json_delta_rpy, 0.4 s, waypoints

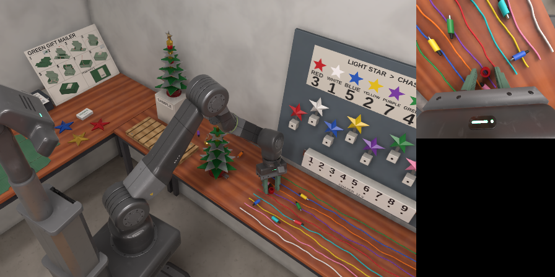R 517 -323 19, -16 -20 -97, -78 63 0, 40. Base. Camera -365 -581 1112, 62 39 -68, 53 -85 0

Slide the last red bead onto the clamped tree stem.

{"arm": {"position": {"x": 0.5, "y": 0.0, "z": -2.6}, "rotation": {"roll": 0.0, "pitch": -0.1, "yaw": 0.0}, "grip": 0.00}, "base": {"forward": 0.1, "left": 0.1, "turn_left": 0.0}}
